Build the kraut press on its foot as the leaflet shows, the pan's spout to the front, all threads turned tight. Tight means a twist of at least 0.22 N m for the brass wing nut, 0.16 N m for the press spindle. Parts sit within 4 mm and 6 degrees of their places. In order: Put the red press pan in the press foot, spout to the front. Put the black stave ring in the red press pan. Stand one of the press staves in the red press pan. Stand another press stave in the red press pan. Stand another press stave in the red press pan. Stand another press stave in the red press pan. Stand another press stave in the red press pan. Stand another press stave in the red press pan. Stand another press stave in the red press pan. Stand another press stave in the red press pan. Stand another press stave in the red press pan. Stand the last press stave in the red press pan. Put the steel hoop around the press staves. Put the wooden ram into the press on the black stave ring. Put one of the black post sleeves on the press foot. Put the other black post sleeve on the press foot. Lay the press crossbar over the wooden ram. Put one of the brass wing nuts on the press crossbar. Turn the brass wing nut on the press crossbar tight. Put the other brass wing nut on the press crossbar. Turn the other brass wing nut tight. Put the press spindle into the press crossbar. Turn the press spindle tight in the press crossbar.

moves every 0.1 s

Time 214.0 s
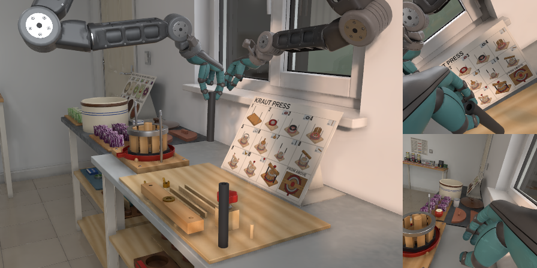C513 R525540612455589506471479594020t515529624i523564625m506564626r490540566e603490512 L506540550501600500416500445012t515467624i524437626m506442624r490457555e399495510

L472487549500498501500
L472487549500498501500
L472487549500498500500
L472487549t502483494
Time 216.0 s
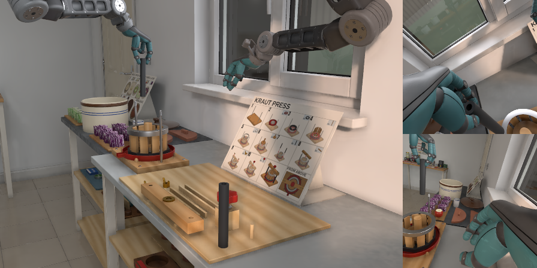C513 R525540612455589506471479594020t515529624i523564625m506564626r490540566e603490512 L439521650501600499422500438012t515467624i525438626m506442624r490457555e370472562

L470498543501498501500
L474499537500498500500
L483504525
L491509513
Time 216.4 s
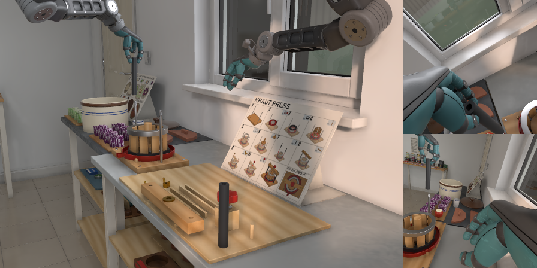C513 R525540612455589506471479594020t515529624i523564625m506564626r490540566e603490512 L430522664500600499423500436012t515467624i525438626m506442624r490457555e373473569

L497508504
Lt503483494i496514495m500504498
hold
hold
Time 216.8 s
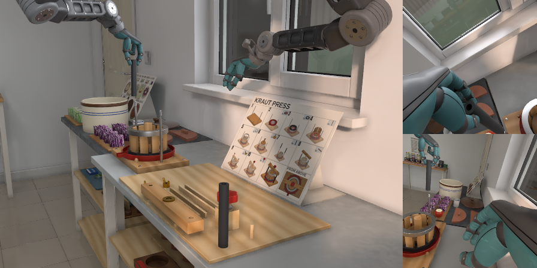C513 R525540612455589506471480594020t515529624i523564625m506564626r490540566e603490512 L429523664500600500423500436012t516467624i523437626m506442624r490457555e374473569

L501502500t503482494i498515495m500505498
L501505501t503481493
L502507502i497516494
L501507503
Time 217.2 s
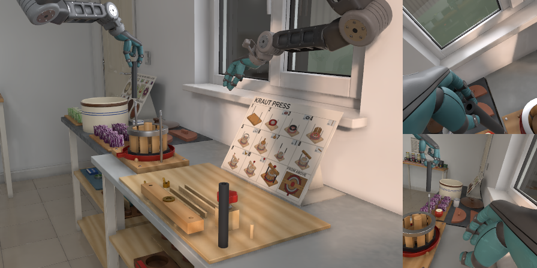C513 R525540612455589506471480594020t515529624i523564625m506564626r490540566e603490512 L430525665500600500423500436012t516467624i523437626m506442624r490457555e375474570

L502507503t502482494
L502506502
hold
hold
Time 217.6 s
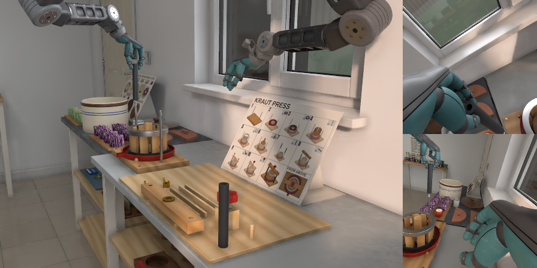C513 R525540612455589506471480594020t515529624i523564625m506564626r490540566e603490512 L430527666500600499423500436012t516467624i523437626m506443624r490457555e376475570

Lt500488496i499512496m501501499
hold
hold
L499501500t501487496
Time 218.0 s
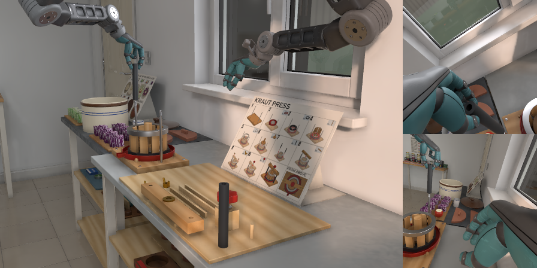C513 R525540612455589506471480594020t515529624i523564625m506564626r490540566e603490512 L430527666500600500423500436013t515467624i524437626m506442624r490457555e376475570

L499502500t502486496
L499503500t502485495
L500504500i497513495
L500505500m500503499
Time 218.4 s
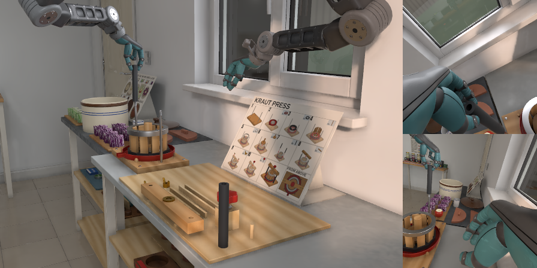C513 R525540612455589506471480594020t515529624i523564625m506564626r490540566e603490512 L430529666500600500423500436013t515467624i524437625m506442624r490457555e376475570

L500505500
L498505499t502484495
L497505498
L497504498
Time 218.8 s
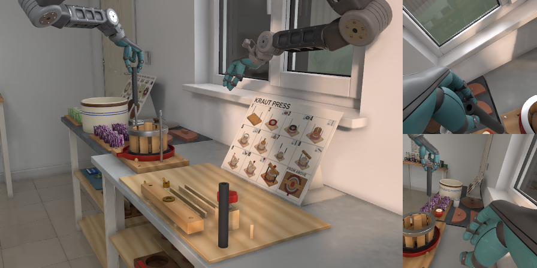C513 R525540612455589506471480594020t515529624i523564625m506564626r490540566e603490512 L429531665500600500423500436013t515467624i524437625m506442624r490457555e376476570

L497504498
L496504498
L496504498
L498505499
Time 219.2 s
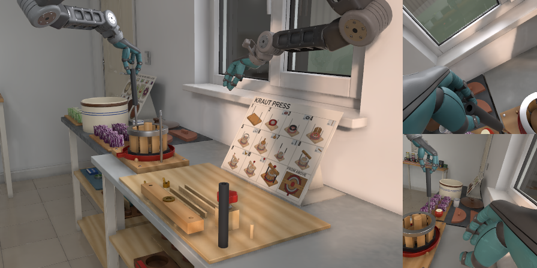C513 R525540612455589506471480594020t515529624i523564625m506564626r490540566e603490512 L428533665500600500423500436013t515468624i524438625m506442624r490457555e376476569

L499505499
L500505499
L500504499
L500503500
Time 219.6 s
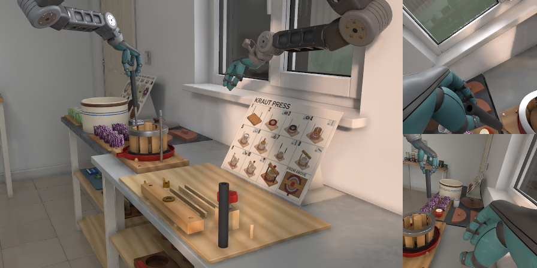C513 R525540612455589506471480594020t515529624i523564625m506564626r490540566e603490512 L428535664500600500423500436013t516468624i524438625m506442624r490457555e376477568

hold
hold
hold
L502506501
L504514502
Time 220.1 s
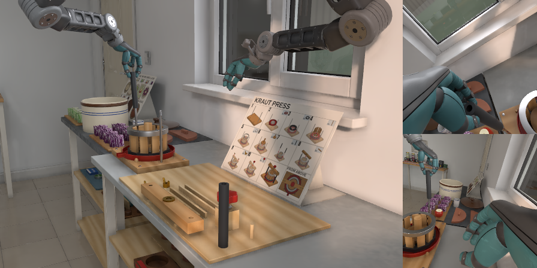C513 R525540612455589506471480594020t515529624i523564625m506564626r490540566e603490512 L428537665500600500423500436013t516468624i524438625m506442624r490457555e377477568

L504525502
L503535502
L502546501
L501553500t501481494i498513496m500504499
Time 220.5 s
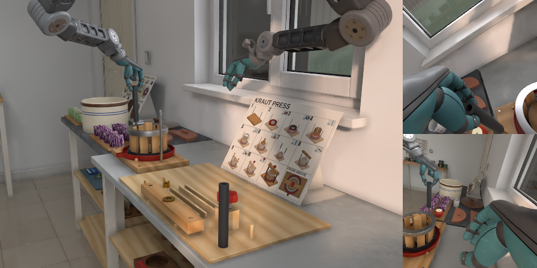C513 R525540612456589506471480594020t515529624i523564625m506564626r490540566e603490512 L429553665500600499423500436013t515468624i524438625m506442624r490457555e383482570

L500556499t502479492i498515495m500505498
L500555499t502477491i497516494m500506497
L500544500t503479492
L500532499t503481493m500506497
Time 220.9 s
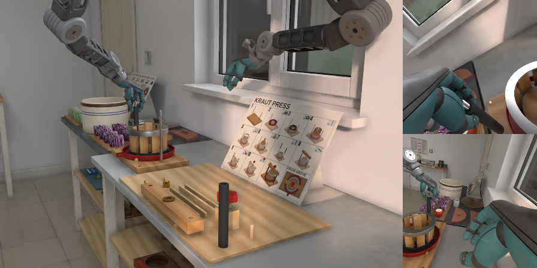C513 R525540612456589506471480594020t515529624i523564625m506564626r490540566e603490512 L429573665501600500423500436012t515466624i524437625m506442624r490457555e393488572

L500520499i497516494
L500513499
Li498515495m500505498
hold
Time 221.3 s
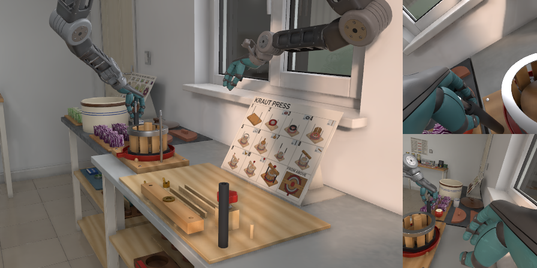C513 R525540612455589506471480594020t515529624i523564625m506564626r490540566e603490512 L429578665500600500423500436012t515467624i524437626m506442624r490457555e397489574

L500500499
Lt502488496i497512496m500502499
Lt501491497i498509497
Lt500497499i499503499m500501500
Lt500501500i501499500m500499500
Lt500502500i500497500m500497500
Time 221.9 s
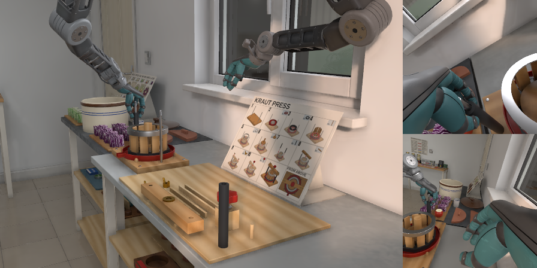C513 R525540612455589506471479594020t515529624i523564625m506564626r490540566e603490512 L429578665500600500423500436014t515468624i524436626m506441625r490457555e397489574

Lt500504500i500495500m500495500
Lt501512500i500489499m500485500r500502504
Li500491499m501484500r500503506
L500500501t500507500i500496500m501491500r500502508
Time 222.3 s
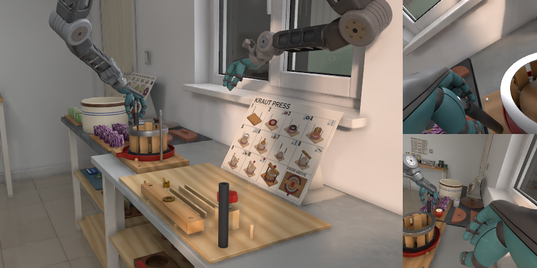C513 R525540612455589506471480594020t515529624i523564625m506564626r490540566e603490512 L429578665500600500423500436036t515478624i524426625m506427625r490459559e397489574

Lm500499500
Lr500500504
L500498500m500501501
L500491500t500499500
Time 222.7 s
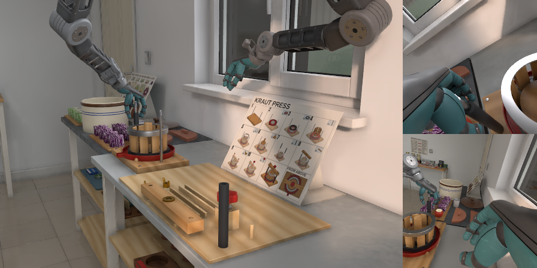C513 R525540612455589506471480594020t515529624i523564625m506564626r490540566e603490512 L429578665500600500423500436039t515480624i524426625m506426625r490460565e397489574

L499482500r500500501
L501467499
L504457495t500501500
L513461484500501500500
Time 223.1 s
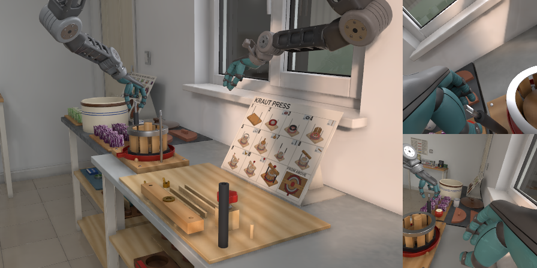C513 R525540612455589506471480594020t515529624i523564625m506564626r490540566e603490512 L430565664500600500423500436038t515480624i524426625m506426625r490460566e389487570

L522473473
L531486463499501500500
L534494458499501500500
L536498455500502499500
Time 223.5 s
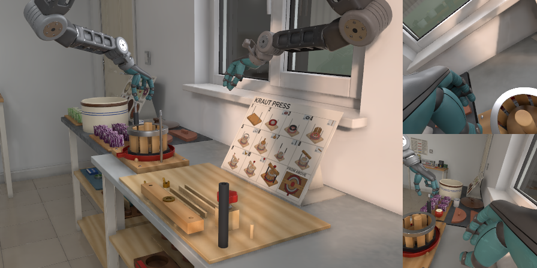C513 R525540612455589506471480594020t515529624i523564625m506564626r490540566e603490512 L442557650499600500422499437039t515481624i524426625m506426625r490460566e382486561

L536499455
L536499456500501500500
L536499456499501500500
L536499455499502500500
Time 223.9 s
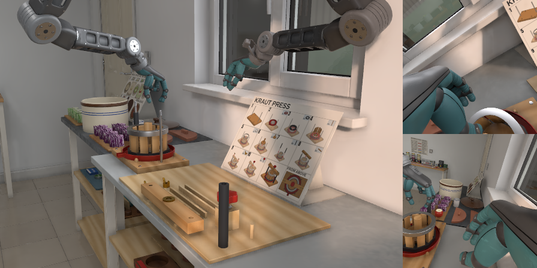C513 R525540612455589506471480594020t515529624i523564625m506564626r490540566e603490512 L457557632500600500421500438039t515481624i524426625m506426625r490460566e382489551

L535499454
L535500454500502500500
L534502454
L534503454500501500500e517512470
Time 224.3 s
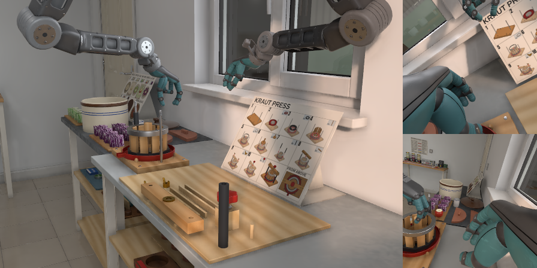C513 R525540612455589506471480594020t515529624i523564625m506564626r490540566e603490512 L472557612500600500420500440039t515481624i524426625m506426625r490460566e386493540

L533503453500501500500e519511468
L533503453500502500500
L532503453
L532504453500501500500
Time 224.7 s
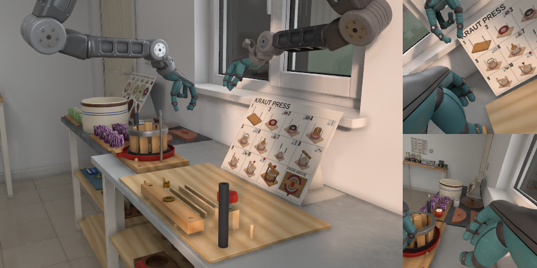C513 R525540612455589506471480594020t515529624i523564625m506564626r490540566e603489512 L486558593500600500419500442039t515481624i524426625m506426625r490460566e394497527

L531504452500501500500
L530504451500502500500
L530504451
L529504451500502500500
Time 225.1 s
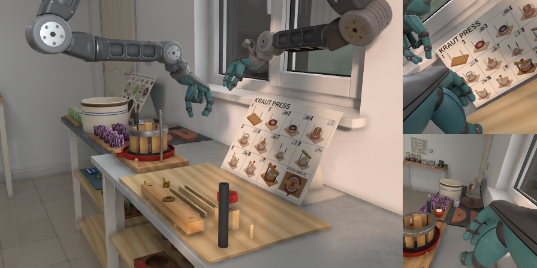C513 R525540612455589506471480594020t515529624i523564625m506564626r490540566e603489512 L499559573500600500418500443039t515481624i524426625m506426625r490460566e403498514

L528504450
L527505449500501500500
L527504449500501500500
L526504448500502500500
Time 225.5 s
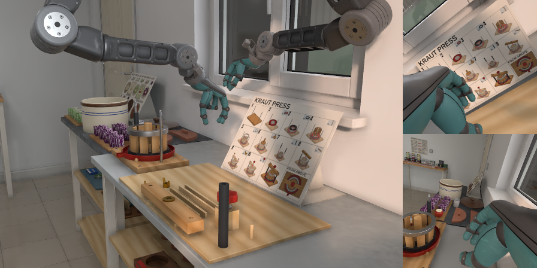C513 R525540612455589506471480594020t515529624i523564625m506564626r490540566e603489512 L511561551500600500417499445039t515481624i524426625m506426625r490460566e411495500

L525504448
L523505447500502500500
L521504447e510490482
L517504446e505491487
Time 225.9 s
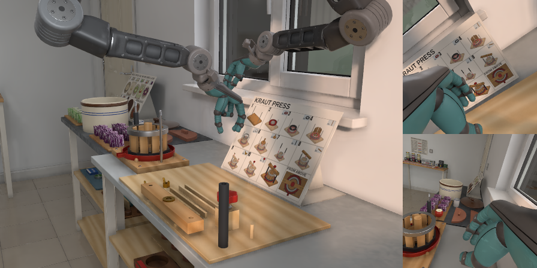C513 R525540612455589506471480594020t515529624i523564625m506564626r490540566e603489512 L521563529500600500416499446039t515481624i524426625m506426625r490460566e418490489

L512504446500501500500e501493490
L508504443499502499500e500492489
L503504444500502499500e496495494
L498504443e496492492
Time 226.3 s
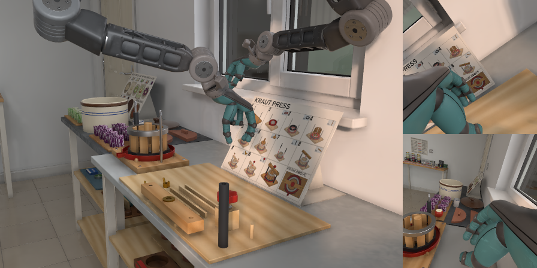C513 R525540612455589506471480594020t515529624i523564625m506564626r490540566e603490512 L525564506500600499415500448039t515481624i524426625m506426625r490460566e418487485

L494504444500501500500e496491491
L491503443e494495496
L486504445500502500500e493497499
L482504447e493494496
